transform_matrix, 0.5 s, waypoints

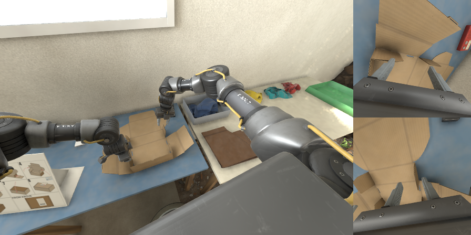R 625 -148 913, 1 21 -98, -4 -98 -21, 50. L 515 106 906, 36 3 -93, 93 8 36, 88. Base. Camera 122 -31 1521, 62 -27 -74, -40 -92 0
right matrix: 0.999 -0.040 0.011 0.625 -0.041 -0.977 0.208 -0.148 0.002 -0.208 -0.978 0.913; gripper: 0.050
left matrix: -0.080 0.929 0.362 0.515 0.997 0.076 0.026 0.106 -0.004 0.363 -0.932 0.906; gripper: 0.088
base: 0.000 0.000 0.000

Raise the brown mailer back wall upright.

right matrix: 0.999 -0.044 -0.007 0.626 -0.042 -0.977 0.207 -0.147 -0.016 -0.206 -0.978 0.895; gripper: 0.045
left matrix: -0.082 0.927 0.365 0.514 0.997 0.077 0.028 0.106 -0.003 0.366 -0.931 0.900; gripper: 0.089
